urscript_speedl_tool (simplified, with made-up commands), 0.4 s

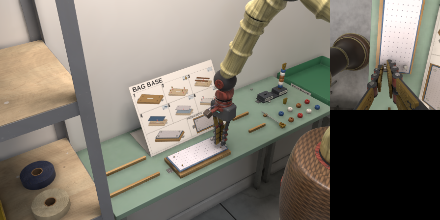R 193 903 1091, 0 100 0, -63 0 77, 10. Base. Camera 975, -2 57 82, 100 4 0

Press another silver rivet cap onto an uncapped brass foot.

speedl(in_tool([-0.001, 0.001, 0.027, 0.00, 0.00, 0.00]), a=5)
rq_move(255)
set_base([0.000, 0.000, 0.000])
